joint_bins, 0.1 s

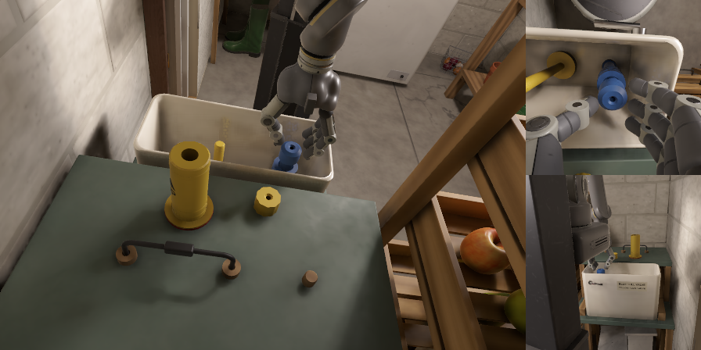R joints -20 41 -7 126 25 18 -124, 456 115 915, -1 6 -100, -28 96 6, 39, tips 0 -32 176, 30 29 178, 0 30 178, -30 29 178. Torso joints 909. Camera 980 145 1392, -64 -9 -76, -34 92 17

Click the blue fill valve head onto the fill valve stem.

127 128 128 128 128 127 129 28 128 131 128 128 125 128 128 125 128 128 125 128 128
